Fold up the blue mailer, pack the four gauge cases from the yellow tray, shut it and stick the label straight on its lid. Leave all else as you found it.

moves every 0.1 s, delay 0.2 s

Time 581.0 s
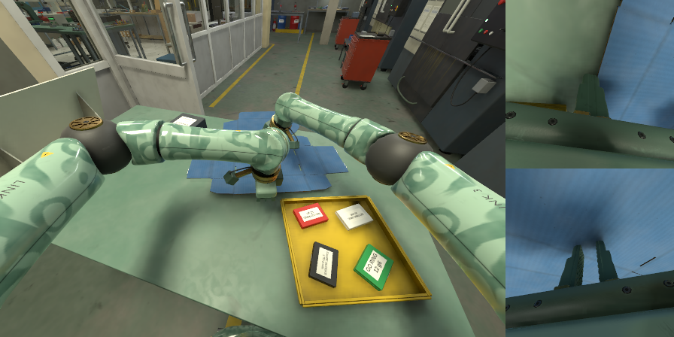C546 R509610382473593525432500427019e560554306 L503610327499597524496476597000e433546307 E500546

L499490512519500501500
L500489513516500501500
L500489513512500500500
L499489515509500500500
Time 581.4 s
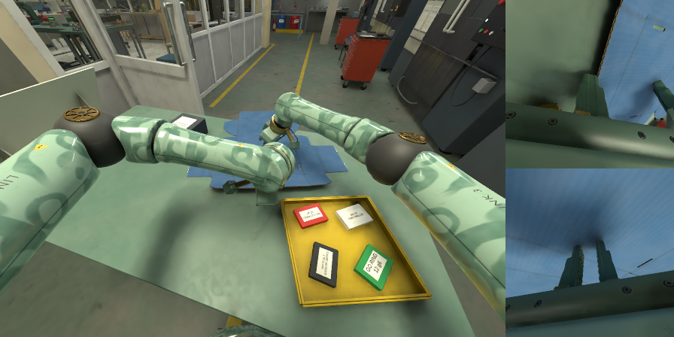C546 R509610382473593525432500427019e560554306 L503606330498588548497452588000e434543308 E500546

L499490518507500500500
L498492522505499500500
L498493523503499500500
L498493525502500500500
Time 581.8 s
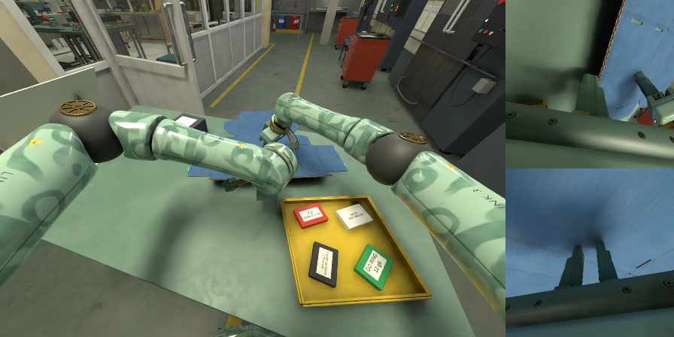C546 R509610382473593525432500427019e560554306 L503603334498583555497445583000e434541308 E500546

L498495526
L498498527
L497502527
L497508526
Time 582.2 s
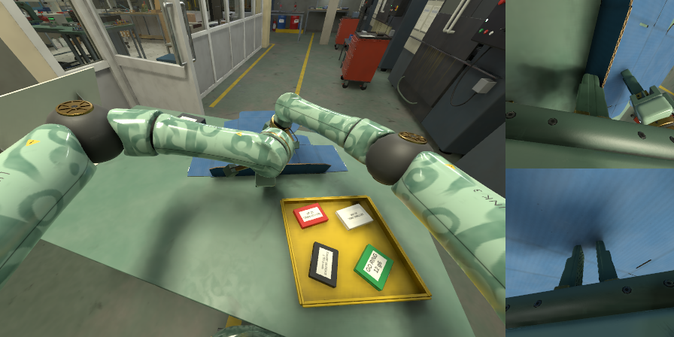C546 R509610382473593525432500427019e560554306 L502600345498582557497443582000e433541307 E500546

L498509521
L499499507
L500488492
L500481486
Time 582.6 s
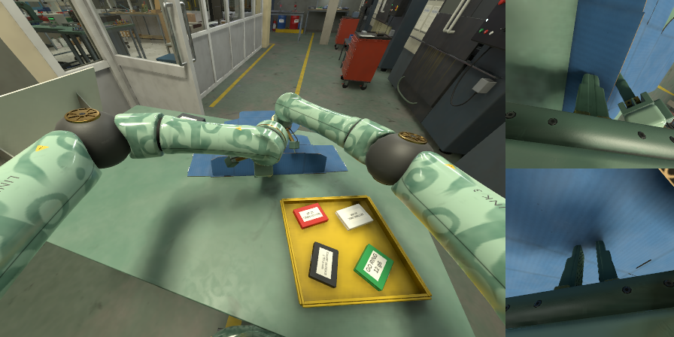C546 R509610382473593525432500427019e560554305 L502601352498582557497443582000e434544307 E500546

L501479485500500500513
L501479488497500500500
L500480491494500500514
L500485489492500500500
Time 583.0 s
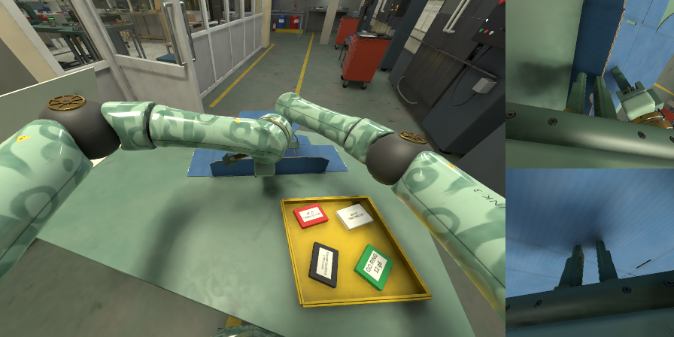C546 R509610382473593525432500427019e560554306 L502593345498583556497444583013e433537307 E500546

L501492486491500500513
L501501485491500500500
L501508485492500499500
L501507491495500499500
